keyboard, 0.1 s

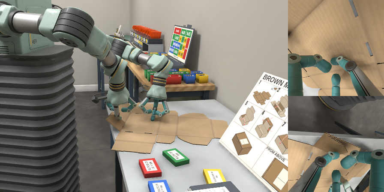R -93 433 1124, 3 94 34, 15 -34 93, 10, tips 0 1 146, 17 10 108, -16 10 108. L 48 468 1199, -16 96 -23, 12 25 96, 14, tips 0 -6 142, 17 -10 109, -16 -9 108. Base. Camera 478, 1 29 96, 100 -2 0

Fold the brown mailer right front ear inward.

R> d6 r14 s11 k1 e1 l1 x1 L> z20
